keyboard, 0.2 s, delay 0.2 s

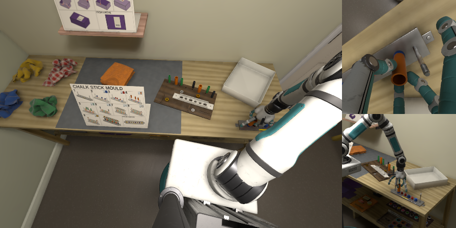R 531 812 344, 0 100 0, -2 0 100, 22, tips 0 -19 146, 89 -28 145, 11 16 146, -11 15 147, -89 -29 145. Base. Head 12 64. Camera 895, 0 90 44, 100 0 0

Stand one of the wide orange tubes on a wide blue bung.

> a2 r20 w2 z17 thumb 0 -3 0 index 11 -3 -6 middle 2 2 0 ring -2 3 0 little -9 -2 -6
